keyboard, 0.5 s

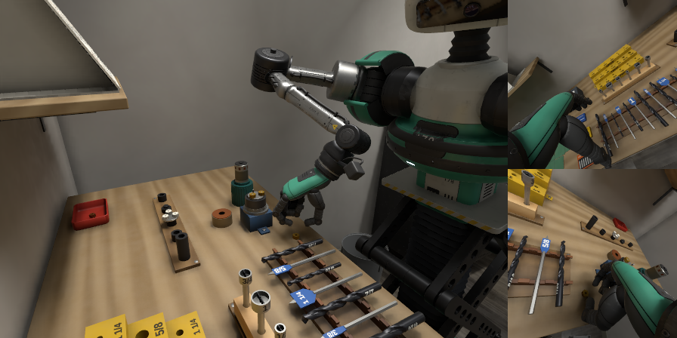R 90 358 552, 0 100 0, -100 0 9, 13, tips 18 27 106, 18 66 108, 6 44 74, -10 40 66, -21 39 59. L 268 145 179, 0 100 0, 89 0 45, 96, tips 15 12 123, 21 -106 124, 4 -106 125, -13 -107 122, -28 -104 102. Base. Camera 1247, -1 37 93, 100 2 0

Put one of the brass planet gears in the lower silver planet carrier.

R> a4 f13 w2 x1
